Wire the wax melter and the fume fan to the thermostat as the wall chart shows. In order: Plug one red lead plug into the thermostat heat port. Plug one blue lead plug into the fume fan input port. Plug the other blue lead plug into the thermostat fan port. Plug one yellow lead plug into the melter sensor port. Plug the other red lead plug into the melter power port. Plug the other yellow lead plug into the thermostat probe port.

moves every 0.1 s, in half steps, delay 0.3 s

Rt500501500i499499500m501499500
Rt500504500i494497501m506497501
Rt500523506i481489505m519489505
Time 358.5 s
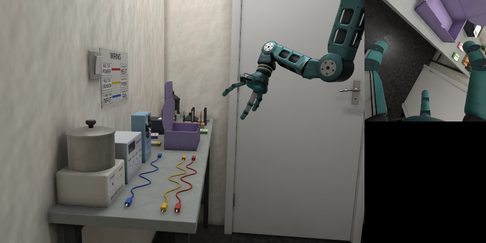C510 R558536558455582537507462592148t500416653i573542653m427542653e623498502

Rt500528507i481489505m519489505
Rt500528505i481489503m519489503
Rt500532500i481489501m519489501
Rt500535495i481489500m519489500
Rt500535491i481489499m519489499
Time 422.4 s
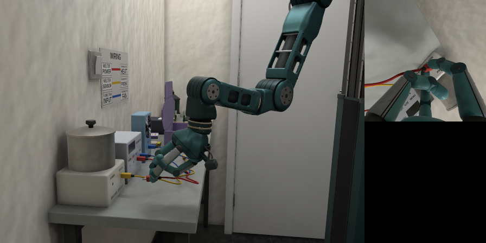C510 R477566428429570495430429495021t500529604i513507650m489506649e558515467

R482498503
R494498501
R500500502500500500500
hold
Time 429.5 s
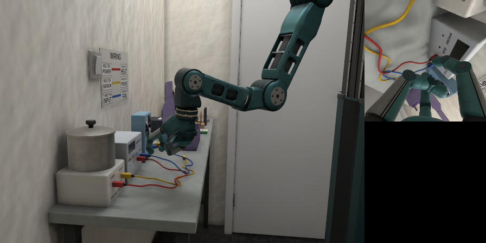C510 R483561474452571552453430553034t500529606i521512652m480512652e562520479

R537506603500540498500
R536526595502528500500
R533544589502516500500
R531556580
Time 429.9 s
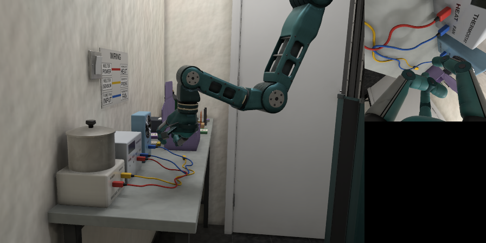C510 R491560496472572563472431567034t500529606i521512652m480512652e565522486

R527556570
R522546551
R514530534
R507516517500500500500
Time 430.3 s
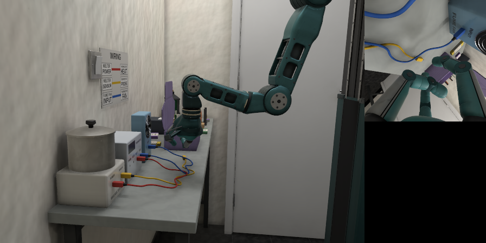C510 R498569514480572566479431569034t500529606i521512652m480512652e573524492

hold
hold
hold
R502506502500492500500
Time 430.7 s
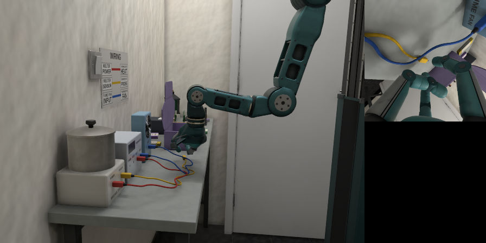C510 R501575520480572566479431569034t500529606i521512652m480512652e575525493

R503514504500486500500
R503520504500486500500
R501522504500490500500
R499524504
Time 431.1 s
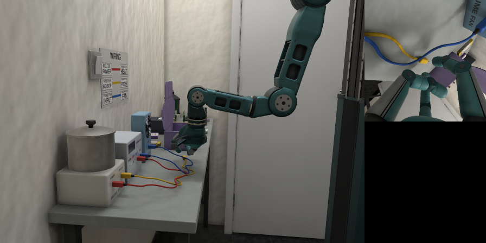C510 R501576521476572565475431568034t500529606i521512652m480512652e576525493

R499522504
R498514502
hold
hold
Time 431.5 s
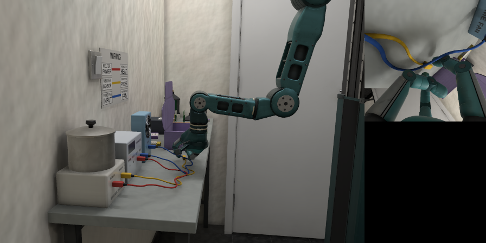C510 R501580521474572564472431567034t500529606i521512652m480512652e577526493

hold
Ri491495500m508495501
Ri485491493m516491492
Ri484491491m516491491
Ri484491490m516491490
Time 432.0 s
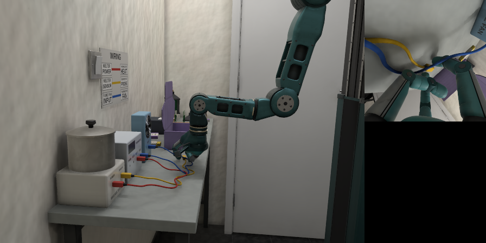C510 R501582521474572564472431567033t500529606i520511652m481511652e577525493

Ri485491490m516491490
Ri485491490
Rm516491490
Rt500500499
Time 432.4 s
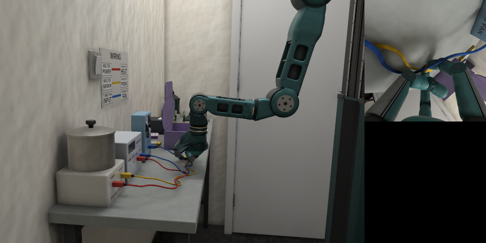C510 R501582521474572564472431567022t500529606i512507649m487507650e577525493

Rt500500498
hold
hold
hold
R504482499500498502500
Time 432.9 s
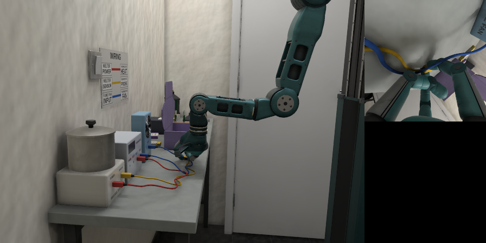C510 R501582521474572564472431567021t500529604i511506648m487507650e577525493

R508466499500496502500
R524456489498482500500
R539458481496466501500
R551460476496458503500
R549462477499458504500
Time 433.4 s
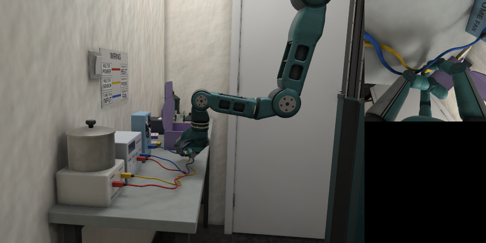C510 R502577521471572563471431566021t500529604i511506648m487507650e579526493

R539470481498464502500
R526480485498474500500
R511492494
hold
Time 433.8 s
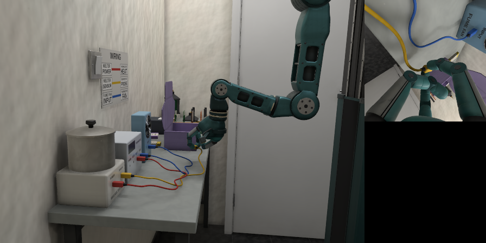C510 R512568515452573549453431556021t500529604i511506648m487507650e596527492

hold
hold
hold
hold
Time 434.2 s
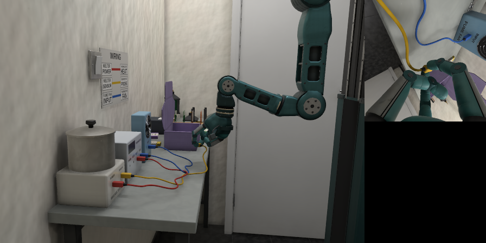C510 R514567514449573546450432553021t500529604i511506648m487507650e598527492

hold
R489498486500494500500
R474498470500488502500
R458498451498480502500
R446498437496474503500
R437496426496470501500
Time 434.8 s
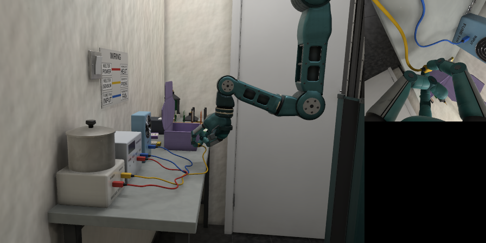C510 R511567511447573544448431551021t500529604i511506648m487507650e597527492

R432496421496468501500
R430496419496466503500
R430496419496466503500
R430496419496466503500
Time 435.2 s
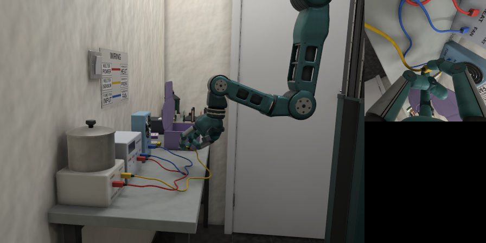C510 R498566497439573531440432541021t500529604i511506648m487507650e587527492

R430494419496466503500
R437494426498470502500
R445496435498474500500
R458498451498480500500
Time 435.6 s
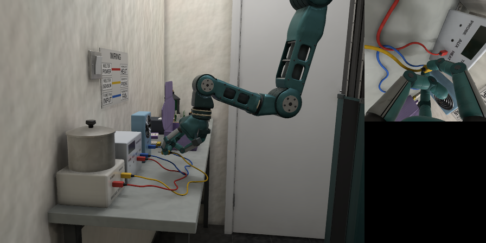C510 R483566479432572514433431527021t500529604i511506648m487507650e574525488

R471498467496486501500
R487498484498492500500
R495498495
hold
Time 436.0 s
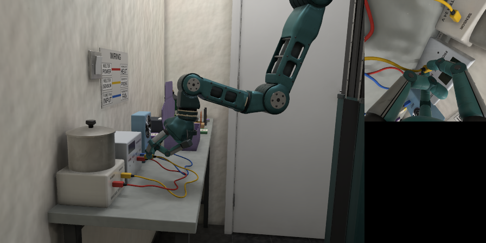C510 R474565468431572503430431518021t500529604i511506648m487507650e565522485

hold
R493512495500500502500
R488524488501500504500
R485528484
R485526484500498502500
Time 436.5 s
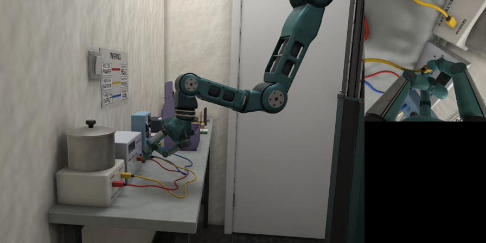C510 R473565468430572502429431517021t500529604i511506648m487507650e564521485

R488516490
R491506498
R492498501
R490500502
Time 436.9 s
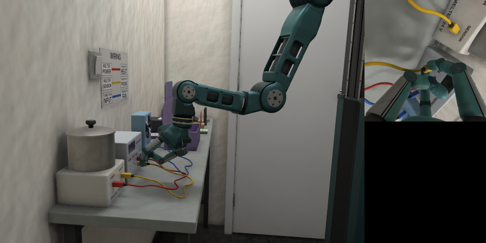C510 R470571465429570502431430516021t500529604i511506648m487507650e562520483

R490500502
R488500502
R486498501
R484498501
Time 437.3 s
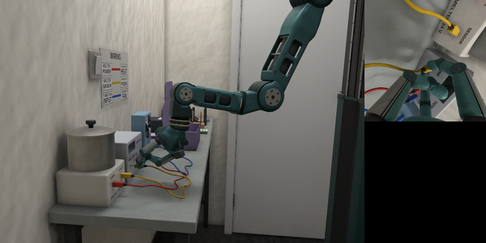C510 R468571465429570502431430516021t500529604i511506648m487507650e561520483

R486498503
R490502502
hold
hold
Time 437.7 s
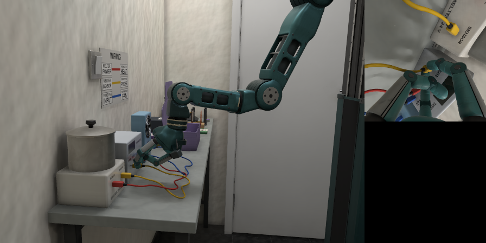C510 R466571465429570502431430516021t500529604i511506648m487507650e559519483

R490498502
R486500501
R482500501
R480498502
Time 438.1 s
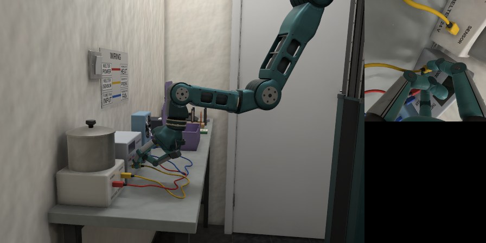C510 R466571465429570502431430516021t500529604i511506648m487507650e558519483

R478498504
R476498504t500500502
R472498503t500500499
R474500503
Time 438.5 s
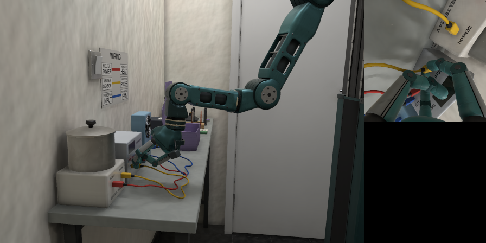C510 R466571465429571502430430515021t500529604i510506647m487507649e557518483

hold
hold
Rt500500501
hold
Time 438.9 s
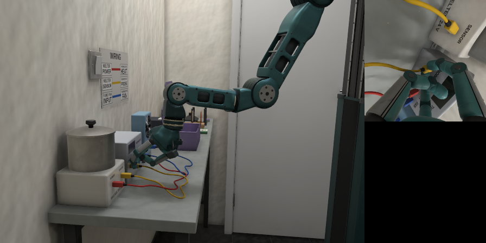C510 R464571465430571502430430515021t500529604i511506647m487507649e556517483

R488498502
R496498501
R500498500
R504498499
R506498499
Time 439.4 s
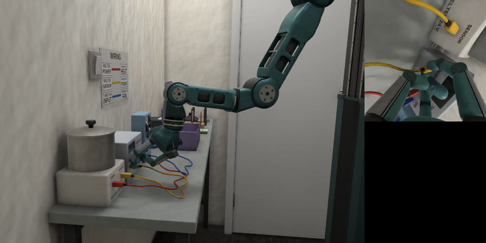C510 R464571465429571502430430516021t500529604i511506647m487507649e556518483

hold
Rt500500499
hold
Rt500500501
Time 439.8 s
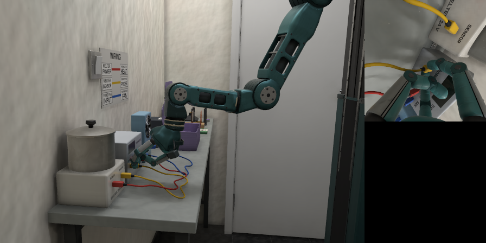C510 R465571465429570502431430516021t500529604i511506648m487507649e558518483

hold
R506498499i502501498m499501498
Rt500500502i508504499m492504499
hold
Ri508504498m492504498
Rt500500498i508504502m494503502
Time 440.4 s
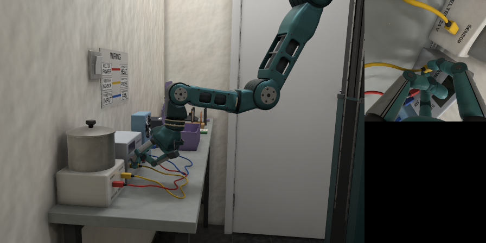C510 R465571465429570502431430516025t500529606i513508647m485509649e558519483

Rt500500497i504502504m498501503
Ri499499503m502499503
Ri497498503m502499503
R500500502t500500501i498499503m502499502
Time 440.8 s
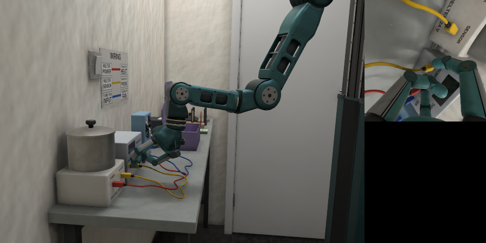C510 R466571465429570502431430516038t500529605i522513648m477513649e558519483

hold
hold
Rt500500502
hold
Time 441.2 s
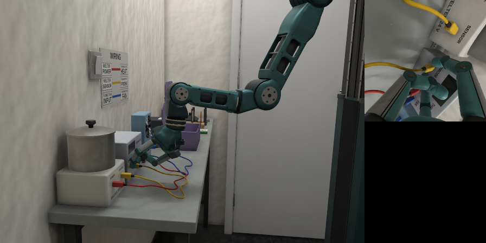C510 R466571465429570502431430516035t500529605i520512653m479512653e558519483

R502498500
R508488501
R518474499500500502500
R530464498501500504500
R540458497499502506500
R554454494500502512500
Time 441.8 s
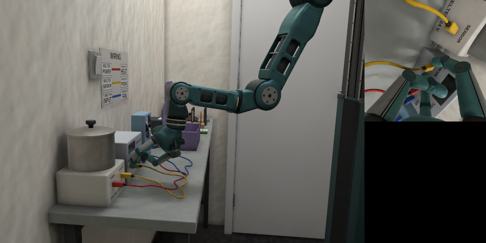C510 R467569465429570502431429516034t500529607i520512653m479512653e560520483

R565452490503502516500
R565454490503502518500
R557460491501502516500
R541470492500502512500
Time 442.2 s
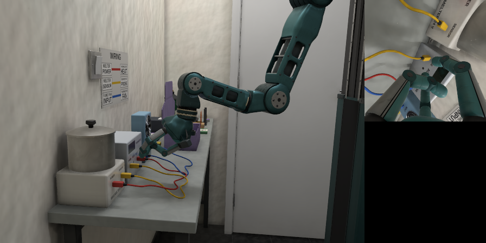C510 R474561464426567502434426516034t500529607i520512653m480512653e568523484

R528480495501502508500
R514490497
R504498499500500502500
R500500500
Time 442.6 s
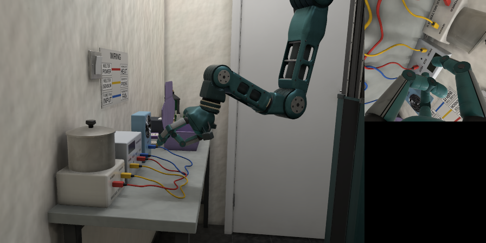C510 R487552462418558504444419516034t500529607i520512653m480512653e582526487

hold
hold
hold
hold
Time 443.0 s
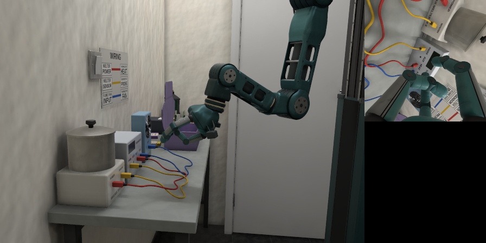C510 R488551462418557505445418516034t500529607i520512653m480512653e583526487

hold
hold
hold
hold
hold
